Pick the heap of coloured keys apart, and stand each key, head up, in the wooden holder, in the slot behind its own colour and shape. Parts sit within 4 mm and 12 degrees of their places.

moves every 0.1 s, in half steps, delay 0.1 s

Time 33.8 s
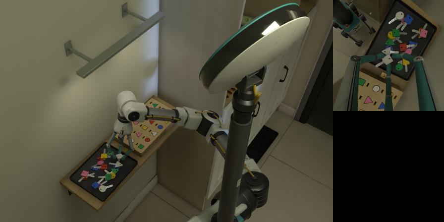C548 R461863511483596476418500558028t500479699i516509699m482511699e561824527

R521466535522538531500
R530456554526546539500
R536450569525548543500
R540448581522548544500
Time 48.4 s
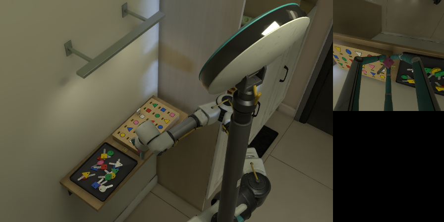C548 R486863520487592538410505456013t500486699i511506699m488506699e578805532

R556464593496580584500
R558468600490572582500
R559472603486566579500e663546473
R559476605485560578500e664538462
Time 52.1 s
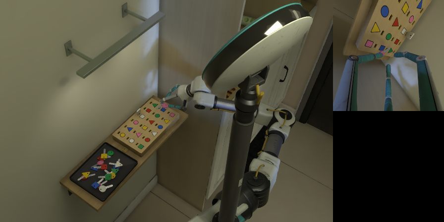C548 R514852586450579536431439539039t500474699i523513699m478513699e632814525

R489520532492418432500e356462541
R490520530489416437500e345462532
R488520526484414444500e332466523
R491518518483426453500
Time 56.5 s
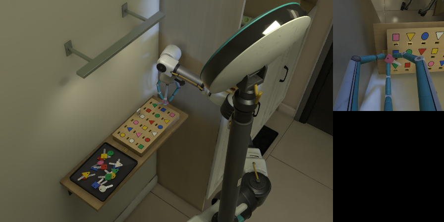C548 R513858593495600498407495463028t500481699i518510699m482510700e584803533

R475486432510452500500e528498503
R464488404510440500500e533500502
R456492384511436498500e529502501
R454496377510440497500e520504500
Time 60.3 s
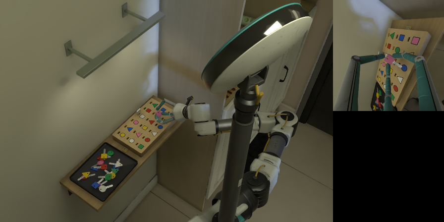C548 R508852572436555553531582452028t500481699i518510699m481509700e644817518

R540506567549480524500
R529512548545482520500
R519518529537486517500
R511524513526490512500
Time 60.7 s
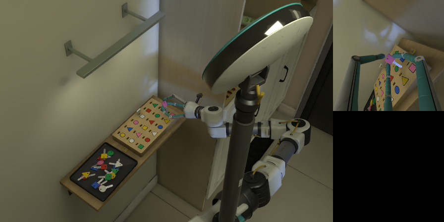C548 R513851582426534558524594476028t500481699i518510699m481509700e652819512

R503524500515494506500
R500514497
R498504496
hold
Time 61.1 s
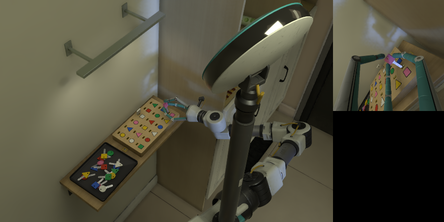C548 R514855583423526558521597485028t500481699i518510699m481509700e653822511

hold
R497496498
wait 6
R498494496
hold
hold
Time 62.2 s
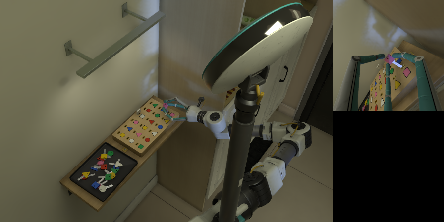C548 R514855583422526558521597485028t500481699i518510699m481509700e653822511

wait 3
R500498497502498501500i497499500
R501502498504498501500m504499499
R501506498504498501500
R500508497t500501500i496499499
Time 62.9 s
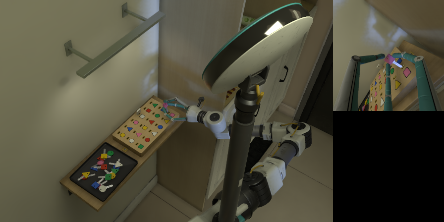C548 R514856583422525557521597486028t500481699i519510699m481509700e653822511

R501504496
R502500494502500501500
R507496490502500504500
R511496488504500505500
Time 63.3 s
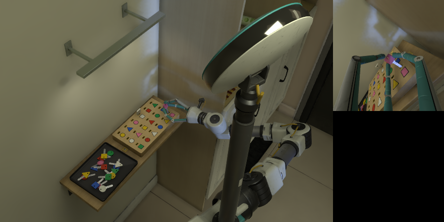C548 R514857583422524557521597488027t500482699i518510699m482509700e654823510

R513498485505500506500
R513502485507500508500
R509510487507500508500
R506514492505500506500
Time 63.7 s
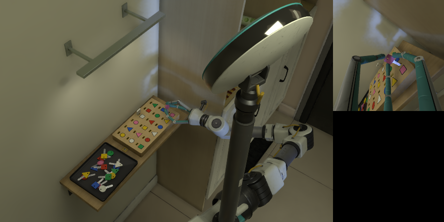C548 R517857582421520558517598490027t500482699i518510699m482509700e655823509

R500514493500500500500
R498510496495500494500
R496506495489500487500
R495500496489500485500
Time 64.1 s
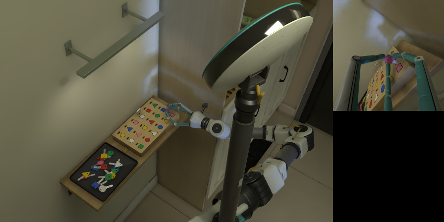C548 R517860581421520558517598490027t500482699i518510699m482509700e656823508

R495498496492500487500
hold
hold
hold
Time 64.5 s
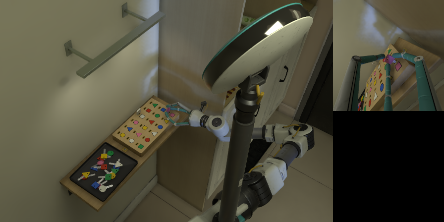C548 R517861581422527557523596486027t500482699i518510699m482509700e655822509

hold
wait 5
R500494497t500499500i497499499m503500499
R501494496t500497500i499501499m501501499
R502490494t500494501i502502500m498503500
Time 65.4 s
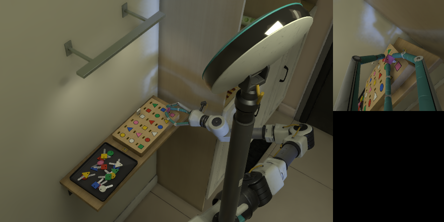C548 R517861581423527557523596486027t500482699i518510699m482509700e655822509

R504484491t500494500i503503500m497503500
R509468484
R511452475498500499500t500499500
R500446466495500494500
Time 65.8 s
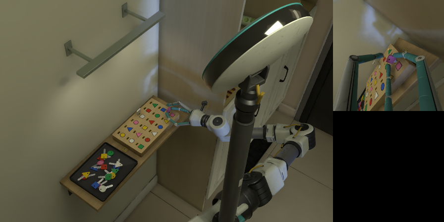C548 R518860580423527557524596486037t500475699i521512699m479512699e657821508

R486450458489500487500
R475460452485500479500
R467468444482498474500t500497500i503502500m497502500
R450474423476498468500
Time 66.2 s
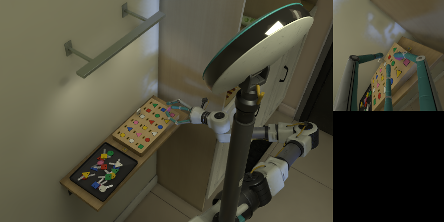C548 R517852574424534556529594481037t500475699i522513699m478512699e658817507

R433482406471496462500
R419490394470496460500
R414498390470496460500
R415502393471496462500
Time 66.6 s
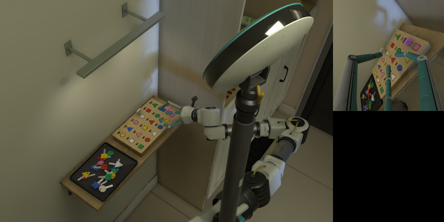C548 R508850561432555548546583469044t500472700i525514699m475514699e647818516

R414504397474496464500
R412508401473498465500
R409512404475498467500e341478547
R408514405475498467500
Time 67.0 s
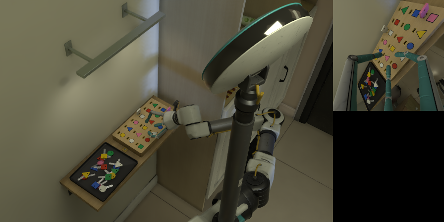C548 R494852543445575536562566458044t500472700i525514699m475514699e621819529

R410516407475498467500
R409520408473500465500
R409524408470500463500
R406528411468498459500
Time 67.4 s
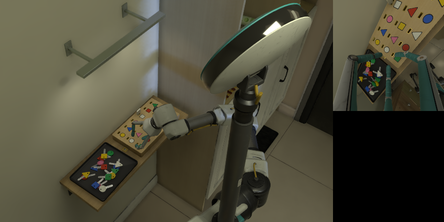C548 R479856527461589523574545450044t500472700i525514699m475514699e593814533

R412530418466498455500
R422532433464498454500
R442530450466500458500
R467526471478500472500
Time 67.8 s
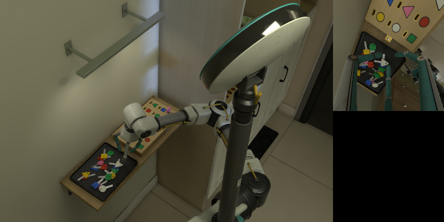C548 R466863512485599504582514444044t500472700i525514699m475514699e564811529

R486520485489500487500
R498512493
hold
R500502497
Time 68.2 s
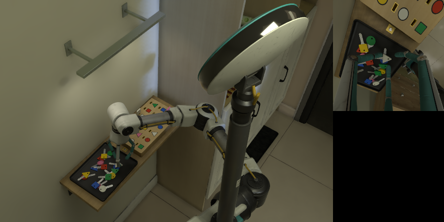C548 R462867508497600494583499444044t500472700i525514699m475514699e554812526

hold
R500500497
hold
hold
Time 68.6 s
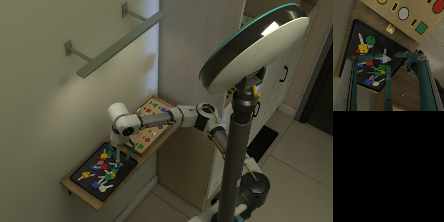C548 R462867508497600494583499444044t500472700i525514699m475514699e554812526

hold
hold
R501500498
hold
hold
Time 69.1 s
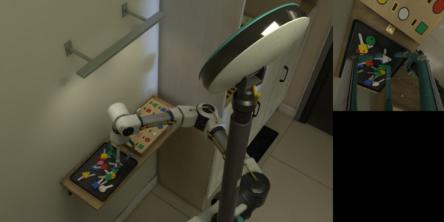C548 R462867508497600494583499444044t500472700i525514699m475514699e554812526

hold
R501506496
R501512496
R501520498
R501520498
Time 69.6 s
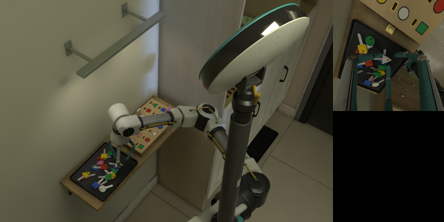C548 R463869508497600494583499444044t500472700i525514699m475514699e554813526

R500516497
R500510497t500503500i498499500m502499500
R498504496t500508500i493496500m507496500
Rt500501500i499499500m502499500
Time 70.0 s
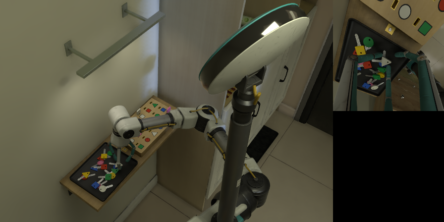C548 R463872508497600494583499444043t500473700i524514699m476514699e555815526

Rt500501500i498499500m502499500
Rm501498499
Rt500503499i497498499m503498499
hold
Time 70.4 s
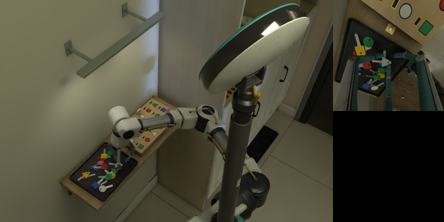C548 R463872508497600494583499444036t500476700i521512699m479513700e554815526

R500496497i499499500
R500490497t500502500
R500482497m502497500
R500476497
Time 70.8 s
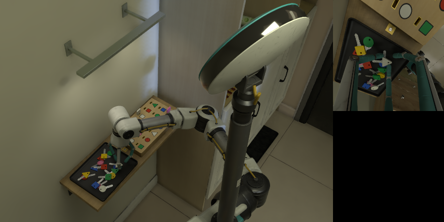C548 R463872508497600494583499444034t500477699i519511699m480513699e554815526

R500470497
R500466497
R500468497e496478499
R500476497
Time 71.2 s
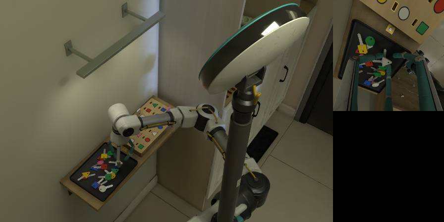C548 R462867508497600494583499444034t500477699i519511699m480513700e554812526

R500484497
hold
hold
hold
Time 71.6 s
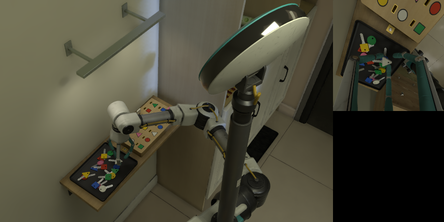C548 R462865508497600494583499444034t500477699i519511699m480513700e554810526

hold
R504496498501516498500
R510492500501536498500
R524488505502568497500
R539486511504594498500
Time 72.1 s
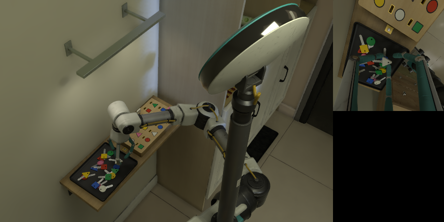C548 R463864508497600494578499437034t500477699i519511699m480513700e554810526

R554486515505612496500
R563488519504620498500e562490521
R567492520504624501500e569490521
R568494522504624501500
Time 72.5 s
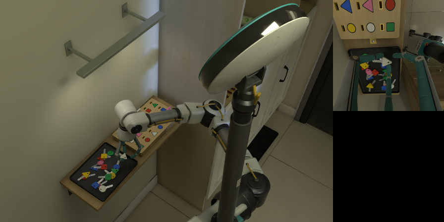C548 R471862511496600499530500404034t500477699i519511699m480513700e562809529

R565500520503624502500
R557504517502624504500
R543510512504616505500
R528514506504604505500
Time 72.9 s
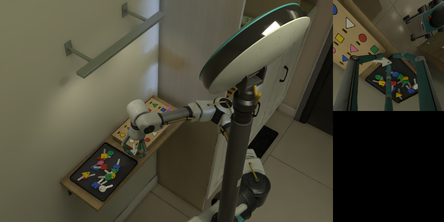C548 R482862515495600504459502409034t500477699i519511699m480513700e573808532

R514516501502570504500
R506516499
R501510498e509502502
R500506497500504500500
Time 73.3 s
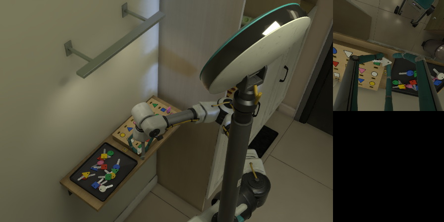C548 R485865517495600507422501437034t500477699i519511699m480513700e576810532

hold
Rt500501500m501498499
R500500497m500499500
R501500496504500501500t500499500m499500500
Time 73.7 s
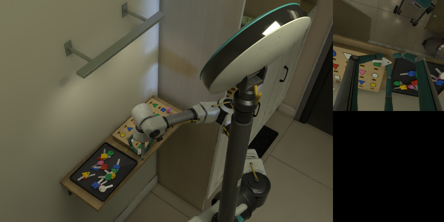C548 R486866517495600507421501439034t500476700i519511699m480513700e577810532

R500502493516500502500t500499500i501501500m499501500
R501504488530500502500t500498500i502501500m498501500
R499504484542500504500t500497500i503502500m498501500e482484497
R500504483549500504500t500498500i503502500e476464495
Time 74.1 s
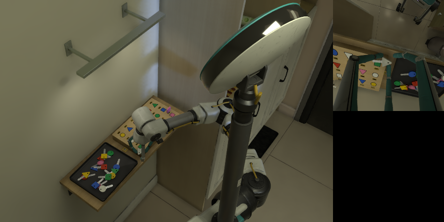C548 R486867517495599515421505439036t500475700i520512699m478514700e576809532

R499504484551500505500m499500500e467454491
R501506486549500504500e462442487
R499506487545500503500e457442484
R500506490540500502500e460442483
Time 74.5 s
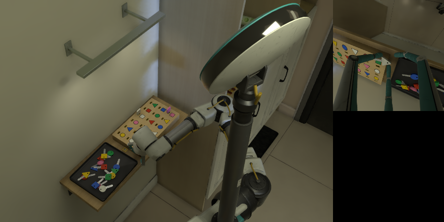C548 R485867516493590542421520443041t500473700i523513699m477514700e570802531

R500504493526498502500e471464486
R501502496514500501500m500499500
hold
R501498498
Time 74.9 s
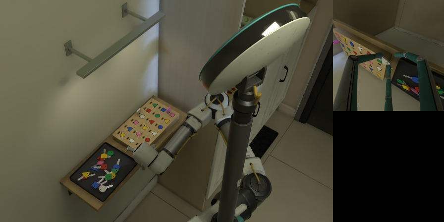C548 R485868516491581558421529447041t500473700i523513699m477514700e564795528

R501498498500500500500
hold
hold
hold
R501498498t500503500i498499501m503498500
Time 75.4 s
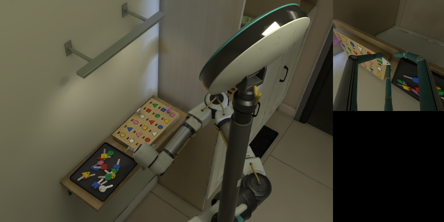C548 R486868517491581558420530447041t500473700i523513699m476513700e564795528

Rt500506500i493496501m505497500
Ri496498500m505497500
Rt500501500i495497500m501500500
Rt500502499i498499499m503498499
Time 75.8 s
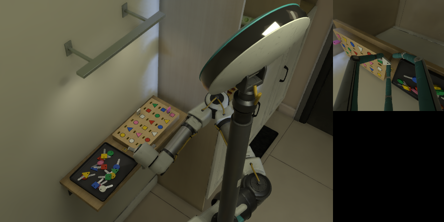C548 R486868517491581558420529447033t500476700i517510700m479513700e564795528

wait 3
Rm503497499
R500496497
R501488498500502503500
R502466507502518521500e523476502
R507446518502540544500e538462503
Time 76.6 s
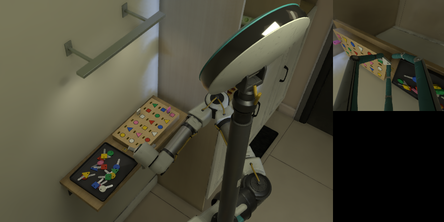C548 R486867517491581558420529448031t500477700i516509699m480513700e565795528

R512436534500560567500e562476511
R515442548499572583500e576508518
R517450565495578595500e589540523
R520458574491580600500e595558523
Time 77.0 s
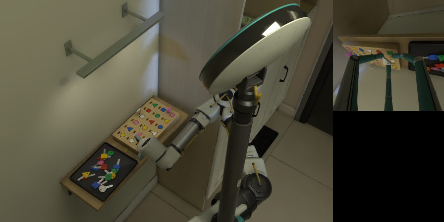C548 R487856525480574564402486485031t500476700i516510699m480513700e576793531

R522464578489578603500e602568520
R522470581485574605500e602580513
R522480578481570607500e604592507
R520490571478566608500e599596501
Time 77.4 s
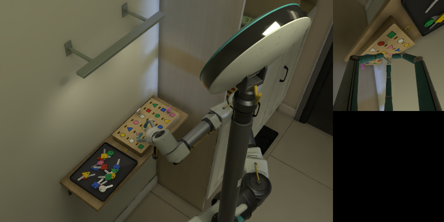C548 R490851540467564570431433529031t500476700i516510699m480513700e593805533

R518500560474562610500e590594492
R514508545473556604500e583586489
R510516527477540582500
R506520512485526554500
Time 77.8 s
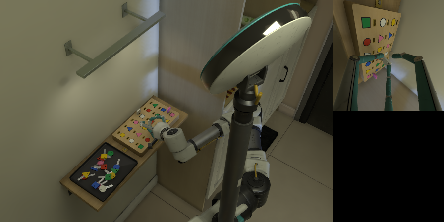C548 R492851549458553573486416553031t500476700i516510699m480513700e603817533

R500516503494512528500
R498510499
R498504496
hold
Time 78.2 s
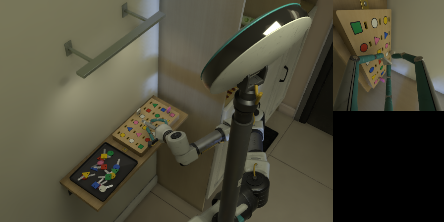C548 R492853550454549575505418557031t500476700i516510699m480513700e608824531

R500500497500500500500
hold
R500498497
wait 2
R501504496499502502500t500503500i499499500m503496499
R501508496499506502500t500504499
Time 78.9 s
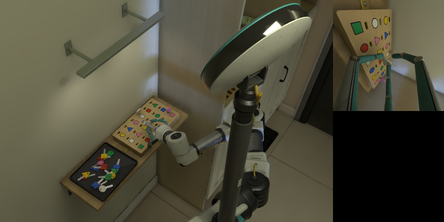C548 R492854550454549575505418557031t500476700i516510699m480513700e608824531

R501512496
R500512497t500503499
hold
hold
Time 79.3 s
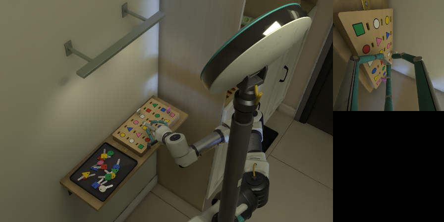C548 R492856550456549575507418557030t500477699i515509699m480513700e607825531

hold
R501500496
R501502496
R501506496
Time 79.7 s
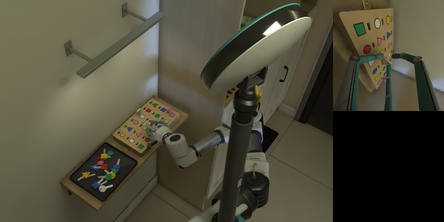C548 R492857550456549575507418557030t500477699i515509699m479513700e607826531

R500510497
R500514497
R500514497
R500510497498502499500
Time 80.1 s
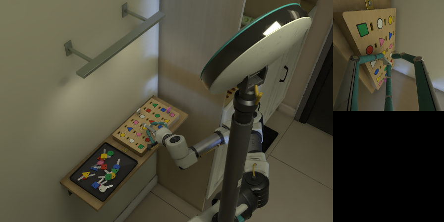C548 R493859550456549575507418557030t500477699i515509699m479512700e607827531

R498508499
R498504499498502496500
R500500497500502497500
hold
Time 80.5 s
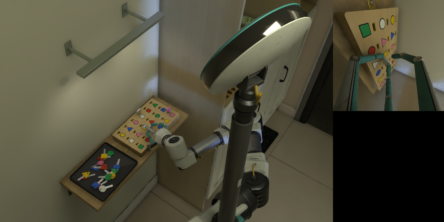C548 R493861550458550575507419558030t500477699i515509699m479512700e606828531

hold
hold
Rt500501500m502498499
R498496496t500501500m500501500e504492501
R498492493t500499500i501501500m499501500
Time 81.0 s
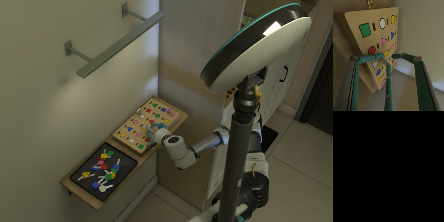C548 R493861550458550575507419558031t500476700i515509699m479512700e606828531

R497486490501498498500t500498500i502501500m499501500
R495478484502494487500t500497500i503502500m498501500
R489472477507486470500t500497500i503502500m497501500
R481470469514470441500i506503500
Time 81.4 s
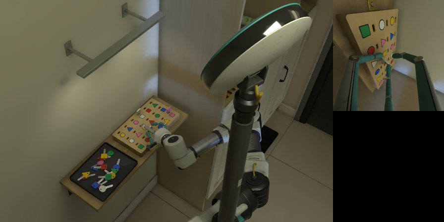C548 R492858548459552575500418557037t500473700i518511699m477514700e603825532

R472474460519452413500t500501500i504502501m501499500e432418512
R462478447521438394500e416402510
R455482437518430387500e397396502
R447488424514424386500e387400492
